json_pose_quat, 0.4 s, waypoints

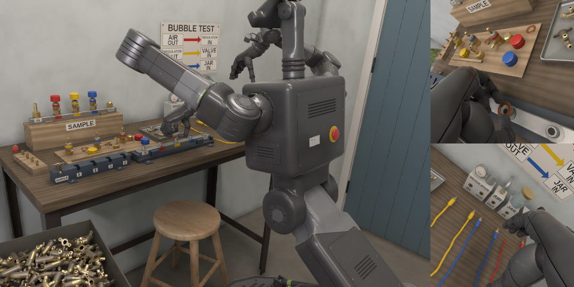R 452 -224 234, 0 0 -100, 100 0 0, 96, tips 15 -12 123, 21 106 124, 4 106 125, -13 107 122, -28 104 102. L 442 124 46, 0 0 -100, -68 -74 0, 9, tips 18 -30 107, 18 -63 109, 6 -44 64, -10 -41 58, -22 -41 52. Base. Camera -509 857 479, 67 -66 -35, -69 -73 6
{"right": {"position": [0.452, -0.224, 0.234], "rotation": [0.002, -0.707, -0.707, 0.001], "gripper": 0.096, "thumb": [0.015, -0.012, 0.123], "index": [0.021, 0.106, 0.124], "middle": [0.004, 0.106, 0.125], "ring": [-0.013, 0.107, 0.122], "little": [-0.028, 0.104, 0.102]}, "left": {"position": [0.442, 0.124, 0.046], "rotation": [0.001, -0.932, 0.363, 0.002], "gripper": 0.009, "thumb": [0.018, -0.030, 0.107], "index": [0.018, -0.063, 0.109], "middle": [0.006, -0.044, 0.064], "ring": [-0.010, -0.041, 0.058], "little": [-0.022, -0.041, 0.052]}, "base": [0.000, 0.000, 0.000]}

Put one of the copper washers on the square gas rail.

{"right": {"position": [0.452, -0.223, 0.234], "rotation": [0.001, -0.707, -0.707, 0.001]}, "left": {"position": [0.442, 0.125, 0.041], "gripper": 0.000, "thumb": [0.018, -0.033, 0.105], "index": [0.019, -0.058, 0.106], "ring": [-0.010, -0.042, 0.058], "little": [-0.021, -0.041, 0.052]}}
